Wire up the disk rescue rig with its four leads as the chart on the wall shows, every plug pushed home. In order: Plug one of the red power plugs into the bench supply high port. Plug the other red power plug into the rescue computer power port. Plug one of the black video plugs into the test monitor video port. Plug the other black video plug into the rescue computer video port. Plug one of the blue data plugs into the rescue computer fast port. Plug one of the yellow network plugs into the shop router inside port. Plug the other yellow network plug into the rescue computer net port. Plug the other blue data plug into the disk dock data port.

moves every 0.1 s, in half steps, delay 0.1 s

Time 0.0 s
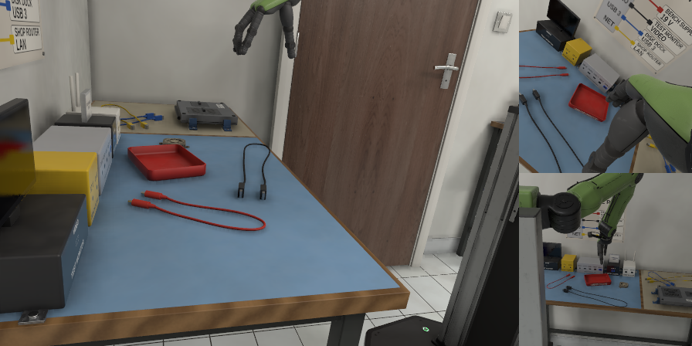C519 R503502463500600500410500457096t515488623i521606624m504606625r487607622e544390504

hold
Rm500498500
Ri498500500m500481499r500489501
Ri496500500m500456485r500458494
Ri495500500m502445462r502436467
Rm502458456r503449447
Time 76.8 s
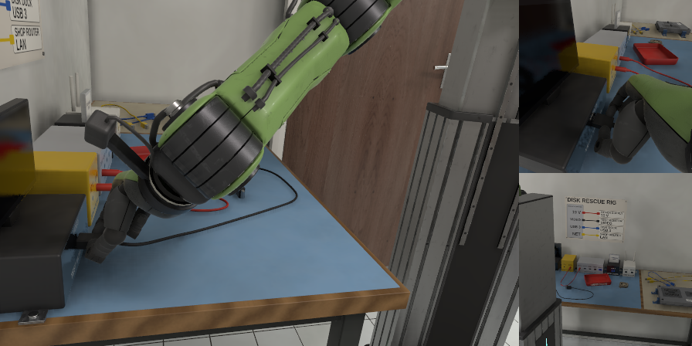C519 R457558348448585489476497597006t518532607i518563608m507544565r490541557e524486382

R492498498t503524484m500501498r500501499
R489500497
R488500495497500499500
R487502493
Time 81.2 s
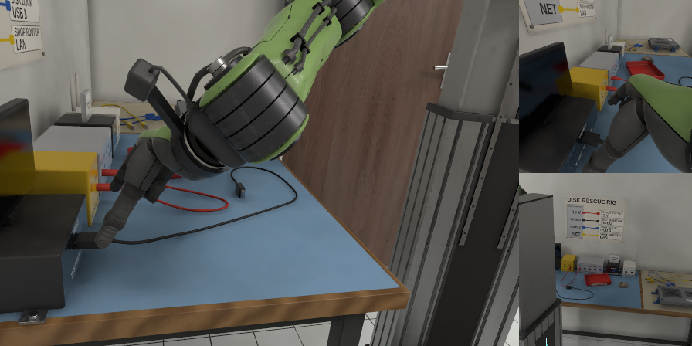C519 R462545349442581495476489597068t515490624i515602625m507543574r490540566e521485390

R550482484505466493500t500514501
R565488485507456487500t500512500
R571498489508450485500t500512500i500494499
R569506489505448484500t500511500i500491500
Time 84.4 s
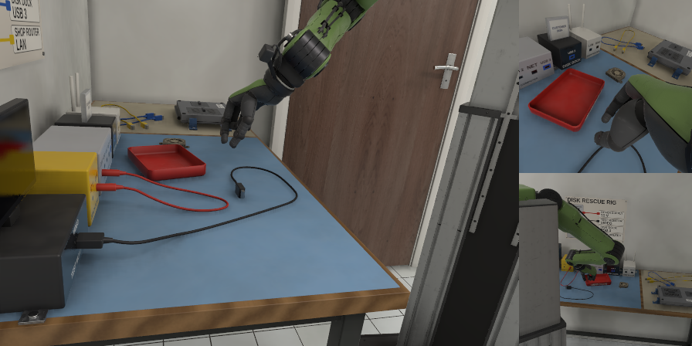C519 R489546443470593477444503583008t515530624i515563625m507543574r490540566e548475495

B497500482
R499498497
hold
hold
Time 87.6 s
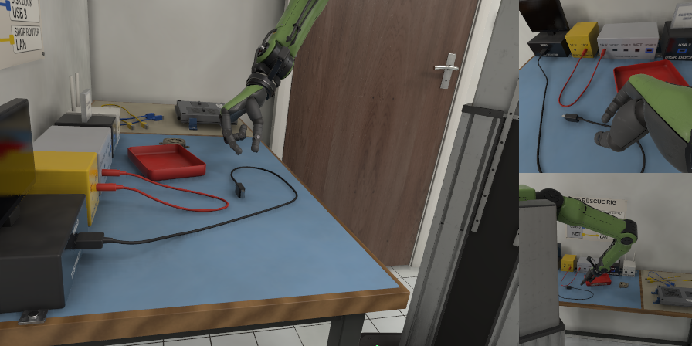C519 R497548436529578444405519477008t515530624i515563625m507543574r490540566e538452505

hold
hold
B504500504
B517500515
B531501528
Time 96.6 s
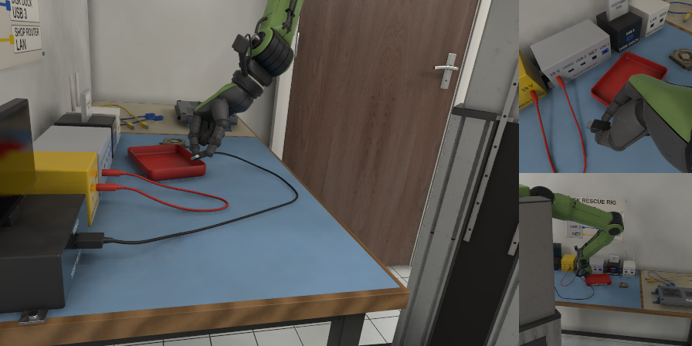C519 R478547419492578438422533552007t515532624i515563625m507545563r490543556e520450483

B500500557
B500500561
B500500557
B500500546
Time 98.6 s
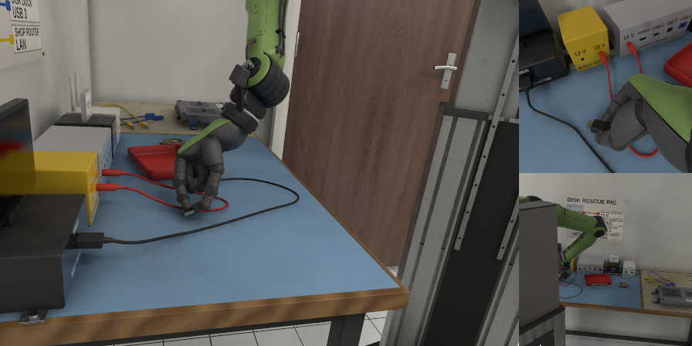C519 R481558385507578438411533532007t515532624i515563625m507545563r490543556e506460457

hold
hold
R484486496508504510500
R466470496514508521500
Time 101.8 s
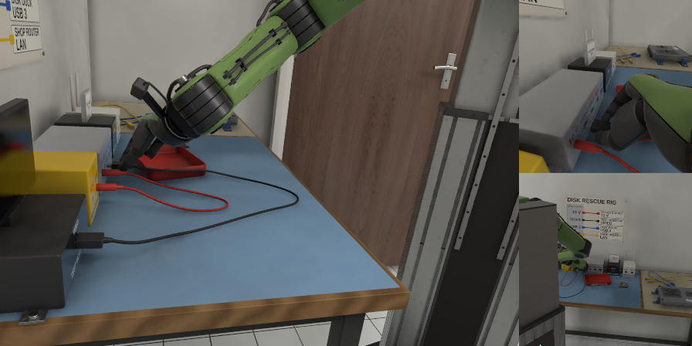C519 R444554412441581501480484597007t515532624i515563625m507545562r490543556e515488441

R501502501
hold
hold
R501500499500500500500
hold
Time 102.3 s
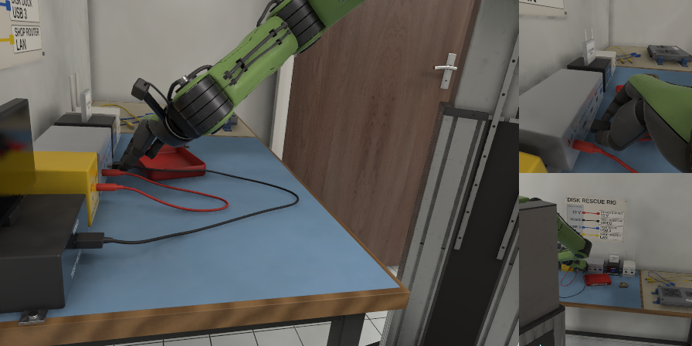C519 R444554412441581501480484597007t515532624i515563625m507545562r490543556e515488441

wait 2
R496498499
R491498498
R490498496
R493500496
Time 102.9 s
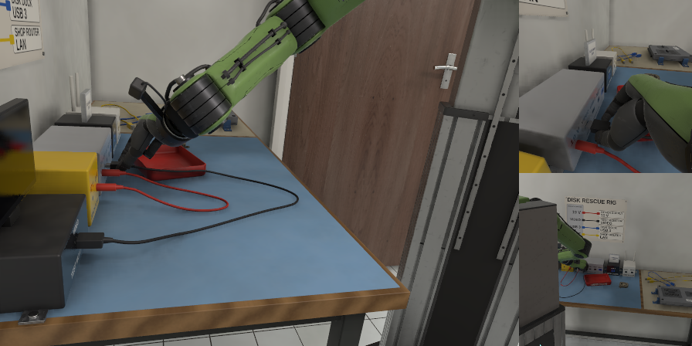C519 R443554412441581501480484597007t515532624i515563625m507545562r490543556e515488441

R494500497
R494500497t502510497
R494500497500500500500t502512496i502489497
Rt503514495i502487496
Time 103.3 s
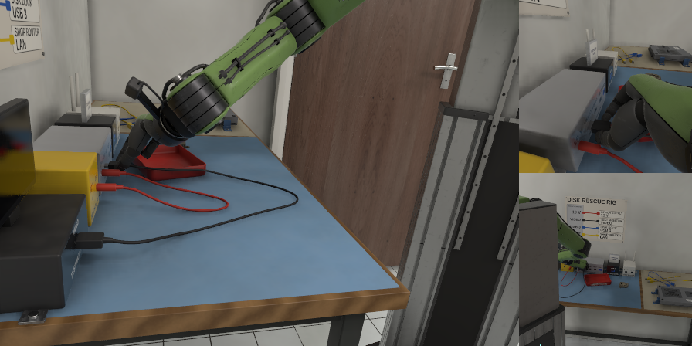C519 R443554412441581501480485597006t514533624i515563625m507545562r490543556e514489440

Rt503516495i502485495
Rt504517494i503483494
Rt504522491i504477491
R497500497t505529487i505471487
R494500497t506530487i506470487
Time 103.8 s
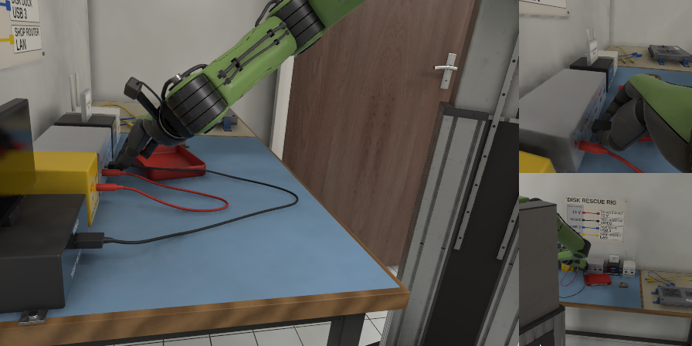C519 R442554412442581501480485597005t514534623i515563625m507545562r490543556e514489439

R493500496i506470486
R491500495t506529487
R490500496t507530486
R490502496
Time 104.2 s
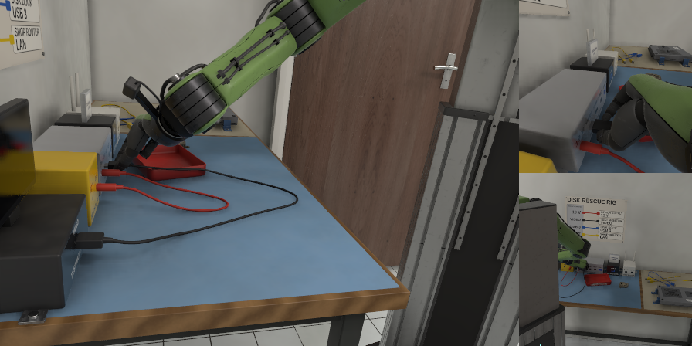C519 R442554411442581501480485597004t513534623i515563625m507545562r490543556e514489439

R488502495497500500500
R487504494
R487502494
R490498493500498500500
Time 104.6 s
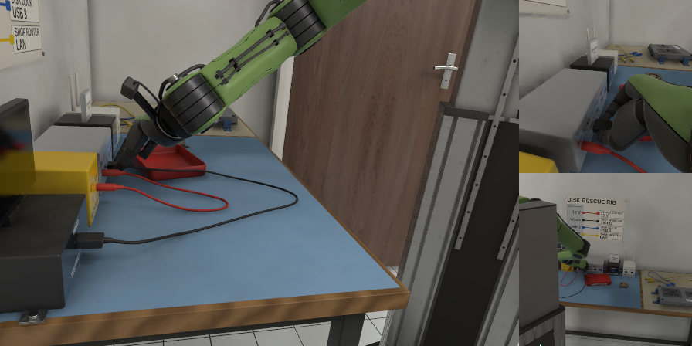C519 R442555411442581501481485597004t512535623i515563625m507545562r490543556e514489438

hold
hold
hold
R496498499
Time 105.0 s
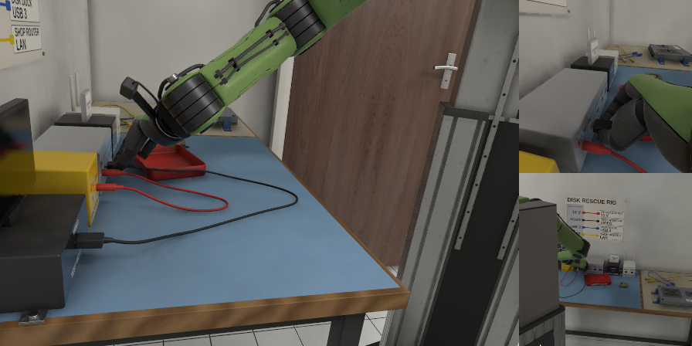C519 R441554411442581501481485597004t512535623i515564625m507545562r490543556e514489438

R501498501t509528487
hold
R500500500500500500500
hold
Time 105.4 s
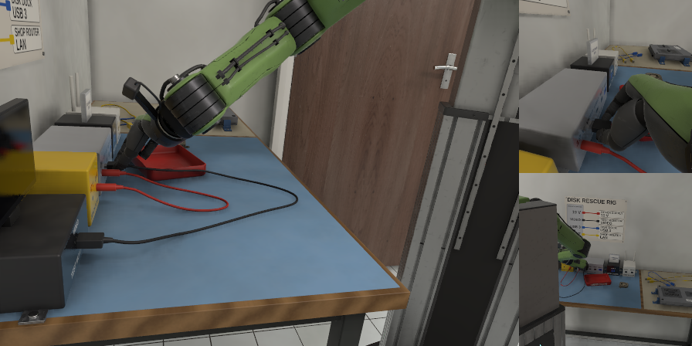C519 R442554411442581501480485597004t514535623i515563625m507545562r490543556e514489439

hold
Rt504523491i504476491
Rt501508498i501492498
Rt500499500i500501500
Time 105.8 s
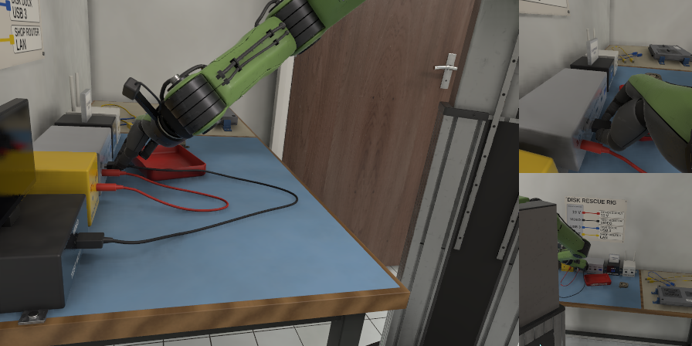C519 R442554411442581501480485597004t515535623i515563625m507545562r490543556e514489439

Rt500498500i500502500
Rt501497500i500503500
hold
Rt501498500
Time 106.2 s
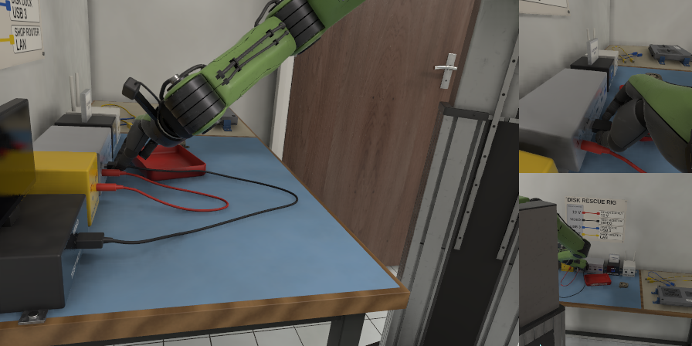C519 R442554411442581501480485597009t514532624i515567625m507545562r490543556e514489439

Ri500499500
Rt500498500i500498500
hold
Rt500497500
hold
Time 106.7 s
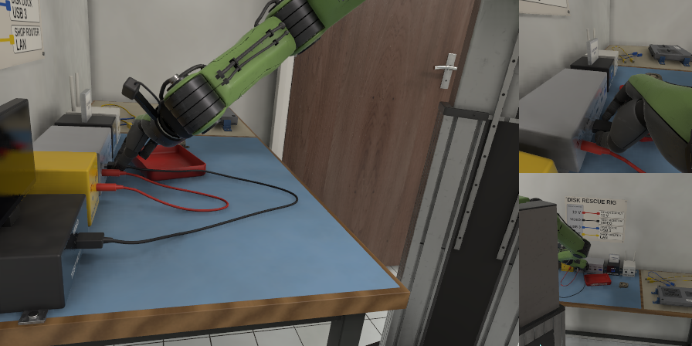C519 R442554411441581501480485597009t515531623i515566625m507545562r490543556e514489439

hold
R504498501
R509498502501500501500
R507498504t499497500
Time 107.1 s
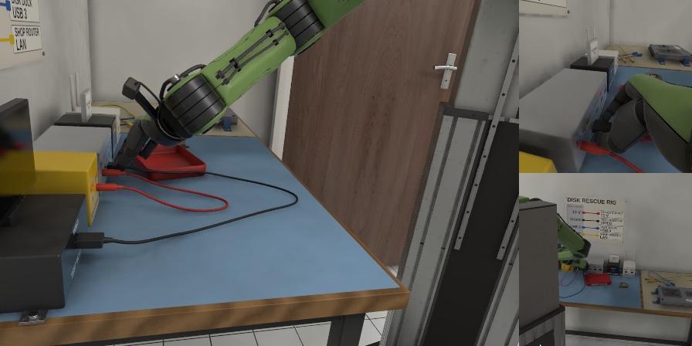C519 R442554411441581501480485597009t515531623i515566625m507545562r490543556e514489439

hold
hold
Rt500500501
Ri500497500m499499512r500497510
Rt500507501i500496500
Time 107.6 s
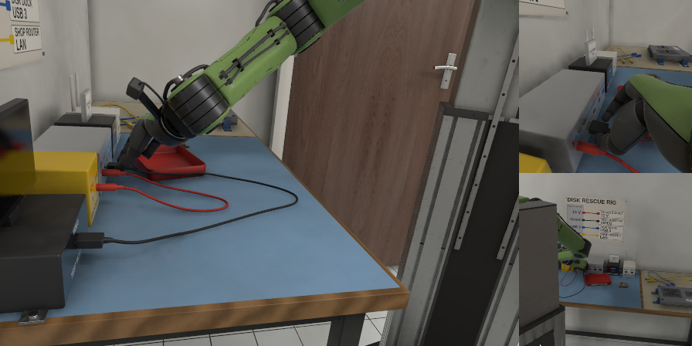C519 R443554412441581501480484597011t515529623i515565625m507545562r490543556e515489440

Rt500502501i500496500
Rt500503500r500500503
Rt502515495i503483494m500500499r500501500
Rt504532485i506467484m500500497r500500497
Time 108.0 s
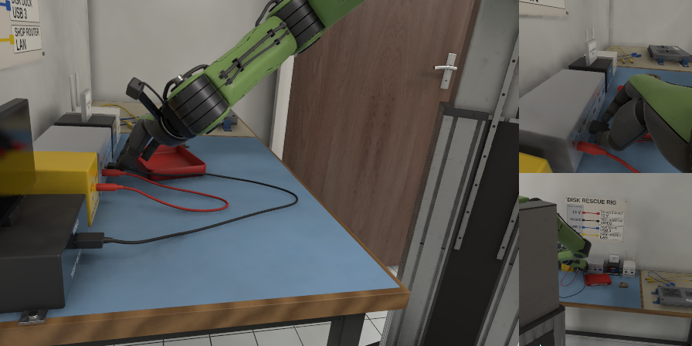C519 R443554412441581501480484597007t515531624i515563626m506544574r490540566e515489440

Rt506543476i509458474
Ri509459474m500500497r500500497
Rt507540477i508462475m500500497r500500497
Rt508530482i506471480m500500497r500500497
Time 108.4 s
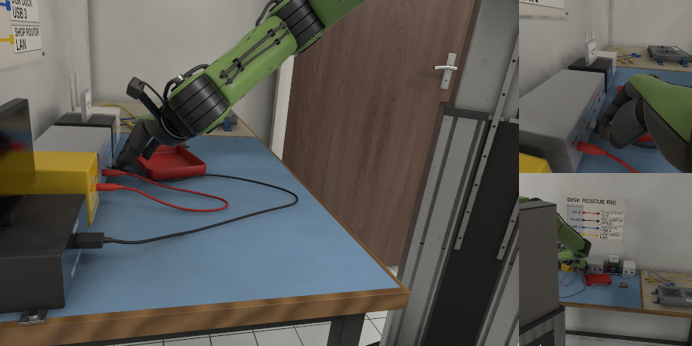C519 R443554412441581501480484597000t512544620i518550621m506544571r490540562e515489440

Rt509527485i506474483m500500497r500500497
Rt505495504i498508504m500500505r500500505
Rt506508499i500496499m500500504r500500504
R499500499t504492504i498508503m500500505r500500506
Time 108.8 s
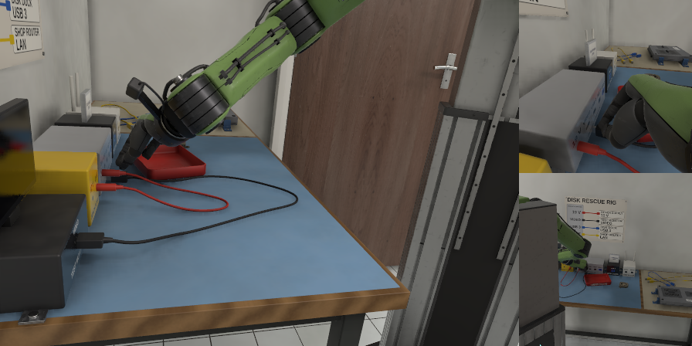C519 R443554412441581501480484597000t511544621i517551622m506544569r490540560e515489440

Rm500500502
Ri499505502
R501500499500500500500
R501496501t500491500i499508500
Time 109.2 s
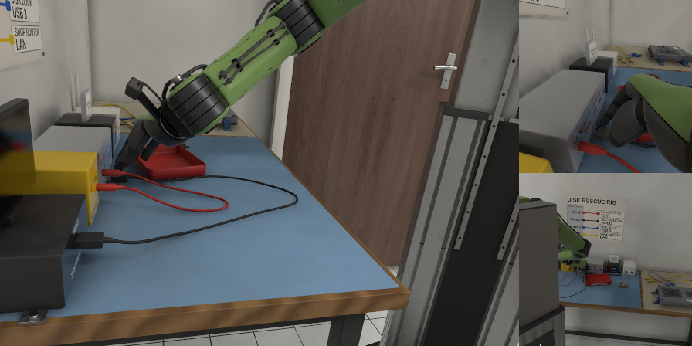C519 R443554412441581501480484597000t515537624i516558625m506544574r490540566e514489440

R506490503501500501500t500491500i499508500
R509484505503500503500
R510484504503500503500
R522474509503500506500
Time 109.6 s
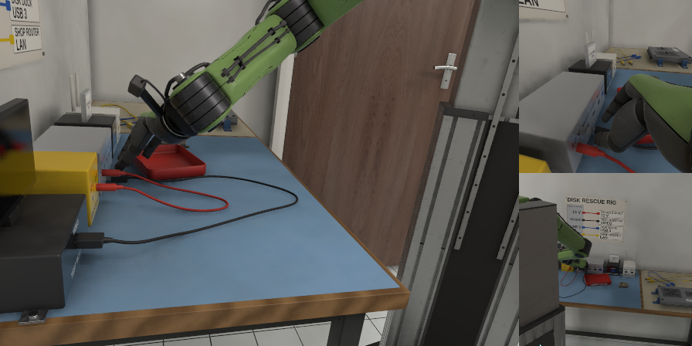C519 R444552412440580502481483597011t515528624i515565625m506544574r490540566e514488441

R544454514508500510500
R552452515509500511500
R532472510
hold
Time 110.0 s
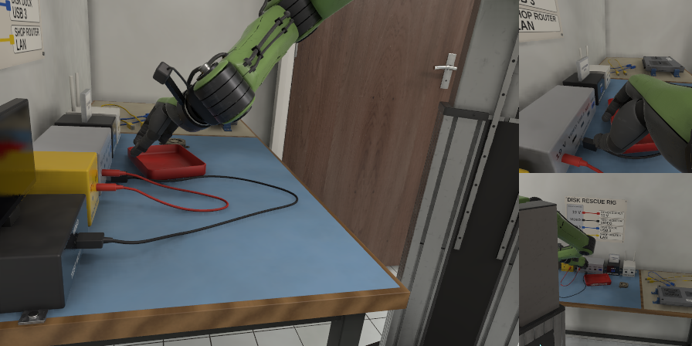C519 R451545415436576505481478596012t515527624i515566625m506544574r490540566e514483447

R499500499
hold
hold
R489510501501504496500
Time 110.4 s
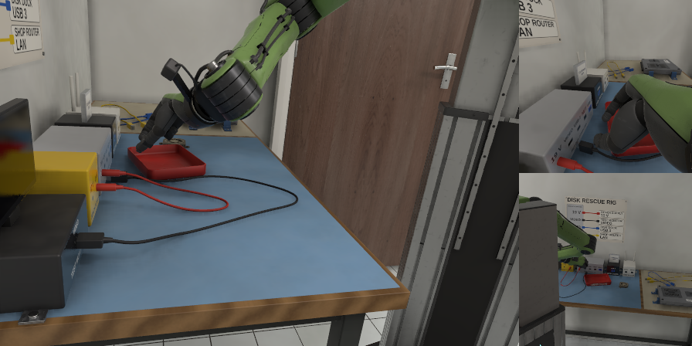C519 R452544415435576506482477596012t515527624i515566625m506544574r490540566e513482448

R474522498502510491500
R469528499504512490500
R470528497502512489500
R473526500502512489500
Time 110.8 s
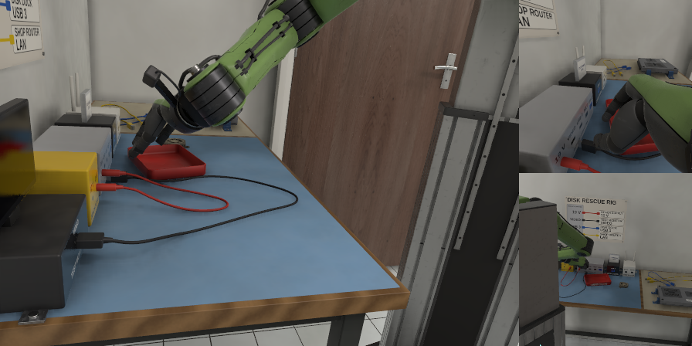C519 R448547415439579511486476596012t515527624i515566625m506544574r490540566e514487442

R476526500501510490500
R484530499497504492500
R493536499494500495500
R499532499494500495500
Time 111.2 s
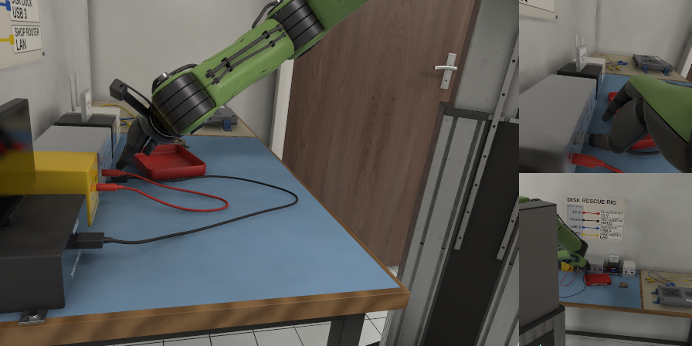C519 R443554415446583515491477597012t515527624i515566625m506544574r490540566e514491434

R499522499
R500514497496498499500
R501510499
hold
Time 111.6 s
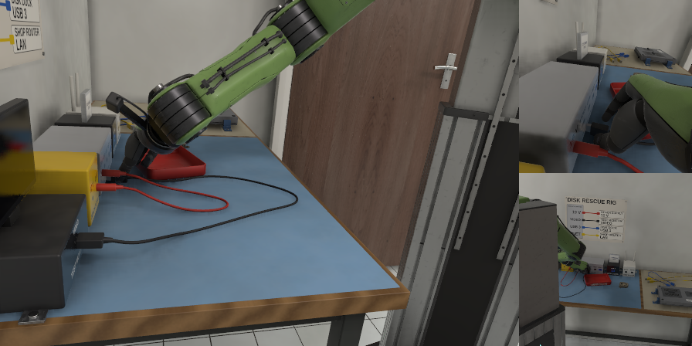C519 R443559415448585511490481598011t515528624i515566625m506544574r490540566e515493433

hold
hold
R500500500t500505500i501495500
hold
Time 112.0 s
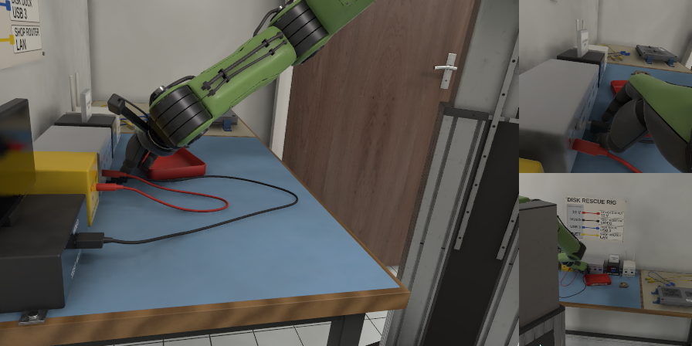C519 R443560415449585511489481598011t515528624i515566625m506544574r490540566e515493433

Rt500505500i500495500
Rt500504500i500495500
Rt500504500i500495500
Rt500504500i501494500
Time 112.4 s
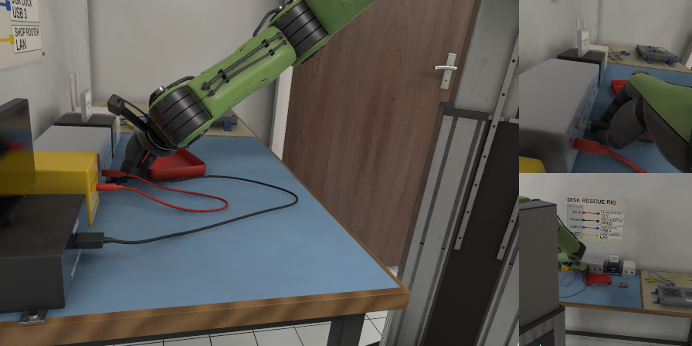C519 R443560415449585511489481598003t515534624i516560626m506543574r490540566e515493433

Rt500502499i501497499
Rt501508497i502491496m500500498r500500498
Rt501515495i502485494m500500497r500500497
Rt502517494i503484494m500500497
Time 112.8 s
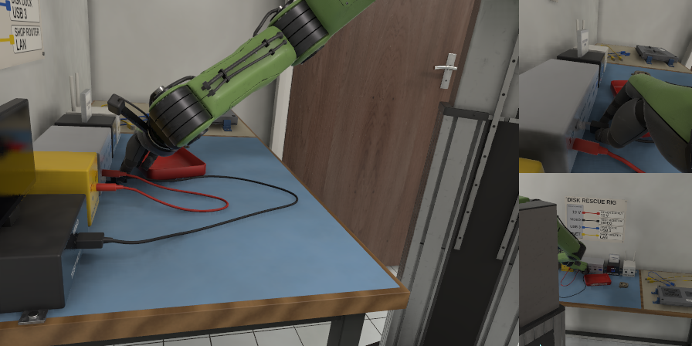C519 R443560415449585511489481598001t515535624i516557625m506543574r490540566e515493433

Rt502517494m500500497r500500497
Rm500500497r500500497
Rm500500497
Ri500484493m500500497r500500497
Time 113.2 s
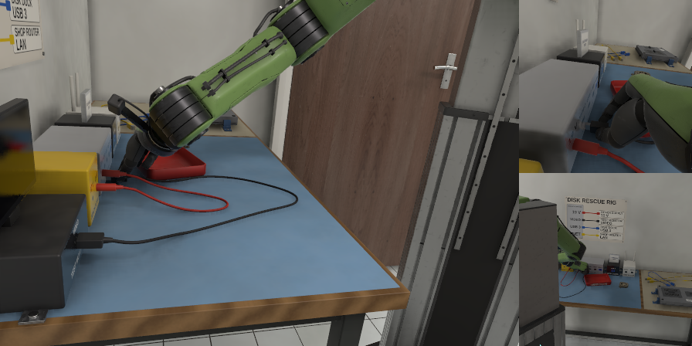C519 R443560415449585511489481598000t515536624i519556626m506544569r490540561e515493433

hold
R503494500t503516494m500500497r500501497
R507484501503502503500
R510476501504502504500i503485494m500500497r500501498
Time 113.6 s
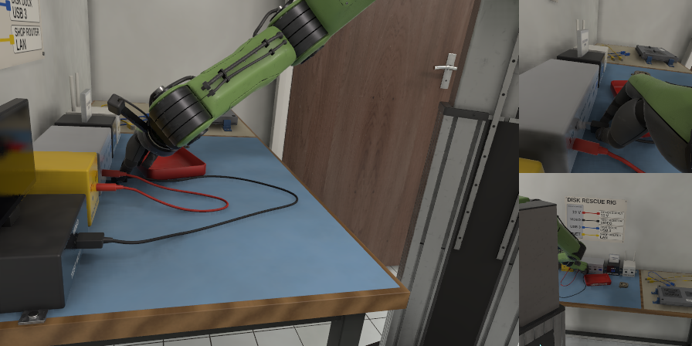C519 R443560415448585511490481598000t515536624i516556625m506544566r490540559e515493433

R509474502506500503500
R511466502507498504500
R516454504510496504500m500501499r500501499
R525448499516486501500
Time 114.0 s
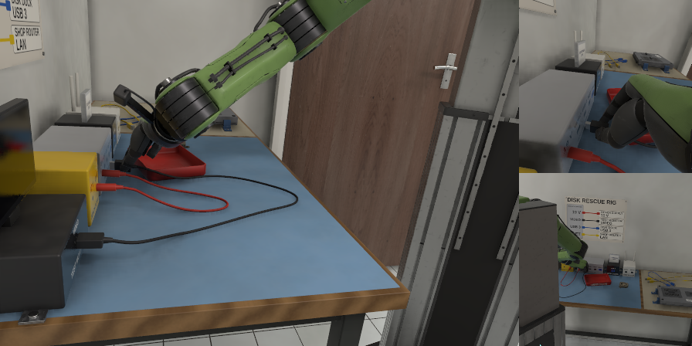C519 R445554415446583515490477597000t516536624i517556625m506544564r490541557e515491436

R536450493520474493500
R543458485521466486500
R544472478518462484500
R545484471512460481500
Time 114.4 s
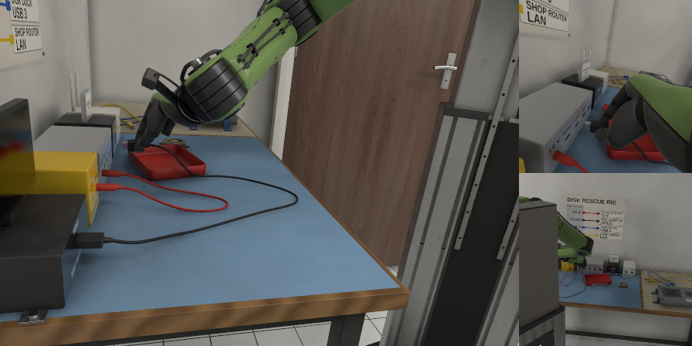C519 R452544414447583516473466590000t516536624i517556625m506545563r490542556e513484444

R544490464509458481500
R542494460506458481500
R539498457503458481500
R540500456503458481500
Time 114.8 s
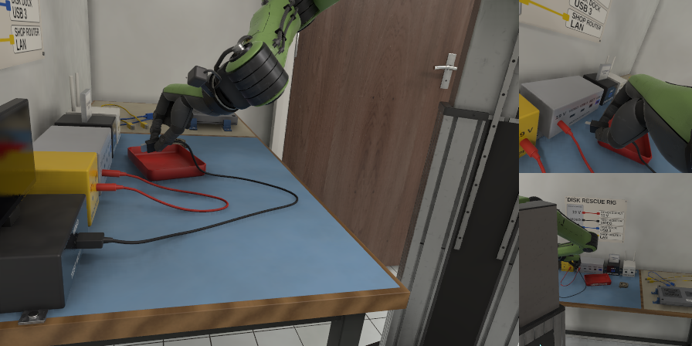C519 R461541406455589507443465574000t516536624i517556625m506545563r490542556e512479450

R542500454502456483500
R542500454502456483500
R542500454502456483500
R545500454502456486500
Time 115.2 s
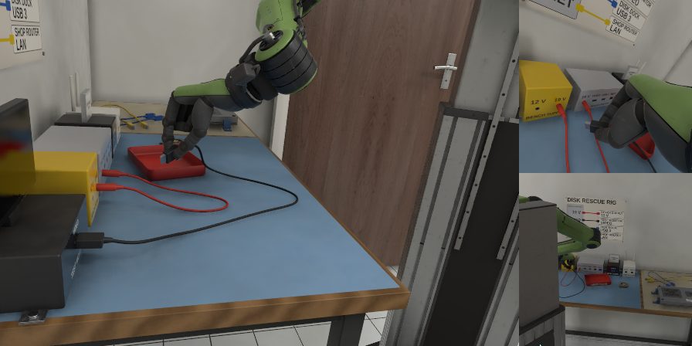C519 R470541397466594496419473551000t516536624i517556625m506545563r490542556e511474453

R546498455502456486500
R542498460501462487500
R534500469501470490500
R523500481500480494500
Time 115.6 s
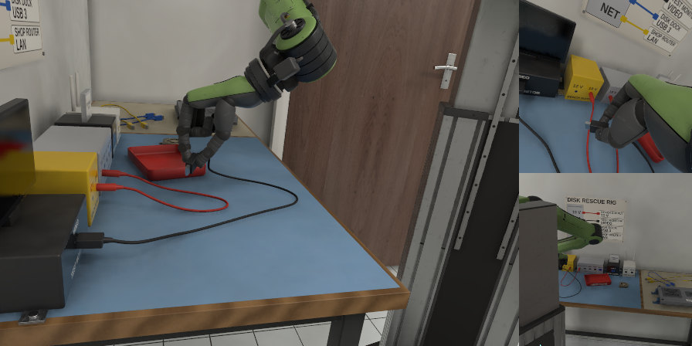C519 R480540387478597489405481523000t516536624i517556625m506545563r490542556e508469454

R511500491500490497500
hold
hold
Rt504517494r500501500
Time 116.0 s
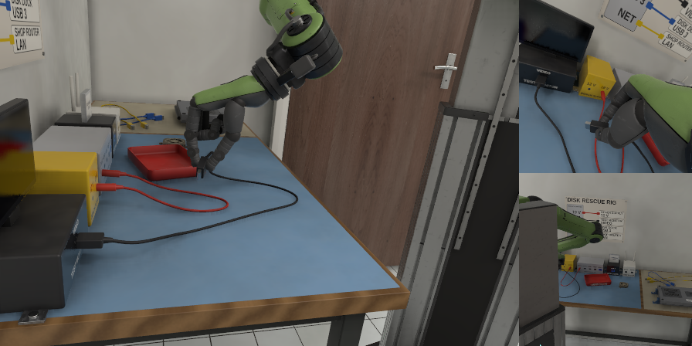C519 R483540384482598488402484514000t516536624i517556625m506545563r490542556e508467454

hold
B500500499
B500500492
B500500478
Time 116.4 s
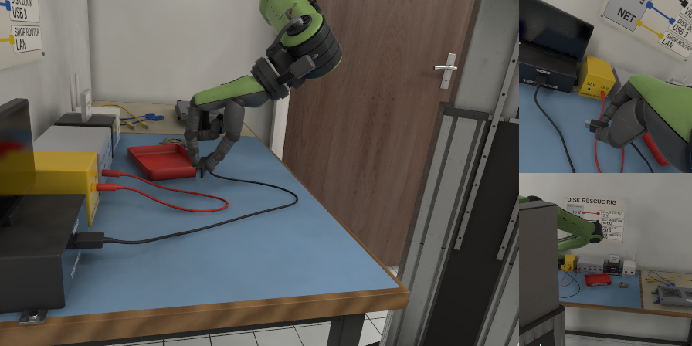C519 R482540385482598488402484515000t517536624i517556625m506545563r490543556e508468455

R500500503 B500500461
B500500447
B500500437
R500498503 B500500431
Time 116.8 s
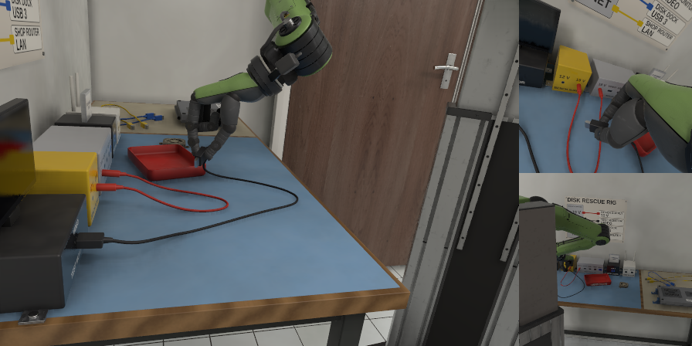C519 R480541402481598490405484526000t517536624i517556625m506545563r490543556e512467465

B500500428
B500500429
B500500434
B500500444
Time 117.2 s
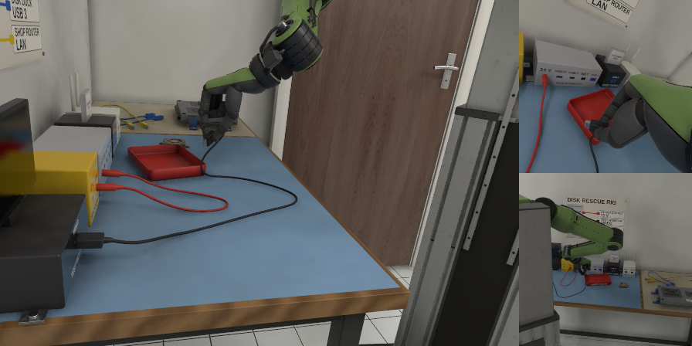C519 R481540431479598494413484546000t517536624i517556625m506545563r490543556e525467486

R501500498 B500500456
B500500471
R499500497 B500500487
R497498495
